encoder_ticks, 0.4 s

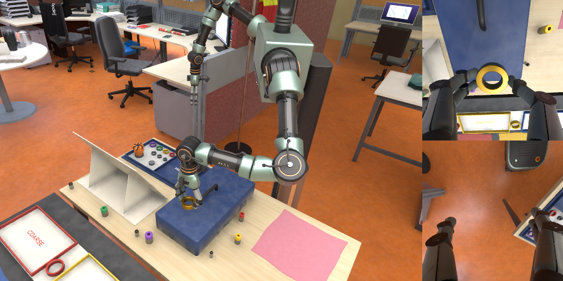R joints -55 141 109 112 -23 -58, 418 -388 228, 0 0 -100, 0 100 0, 126, tips 0 -75 146, 12 74 147, -12 74 147. L joints -13 51 113 49 -92 -22, 363 415 184, 0 0 -100, -76 65 0, 48, tips 0 33 145, 12 -32 146, -12 -32 146. Torso joints 932. Base. Camera 276 1191 966, 2 -84 -55, -100 -5 4
1418,3647,3291,3322,1788,1391,126,0,-75,146,12,74,147,-12,74,147,1901,2625,3338,2603,1000,1794,48,0,33,145,12,-32,146,-12,-32,146,932,0,0,2048

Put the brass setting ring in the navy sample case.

1424,3642,3299,3303,1786,1408,126,0,-75,146,12,74,147,-12,74,147,1892,2638,3343,2612,1011,1801,33,0,19,142,12,-22,144,-12,-22,144,932,57,-95,1931
